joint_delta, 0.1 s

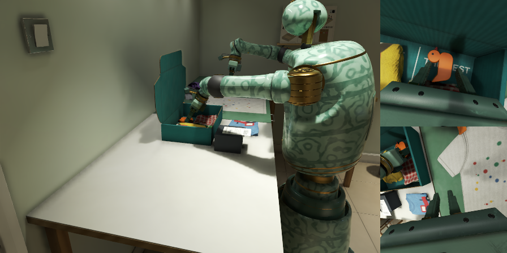R joints 111 69 -85 108 136 -102 61, 507 -305 959, 11 28 -95, 21 -94 -25, 20. L joints 98 -9 -101 57 -146 87 60, 649 -64 805, 48 9 -87, 19 -98 0, 59. Torso joints 209. Base. Camera 91 1106 1266, 40 -84 -37, -91 -42 0

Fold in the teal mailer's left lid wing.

L514502504507507511493500 B500500500
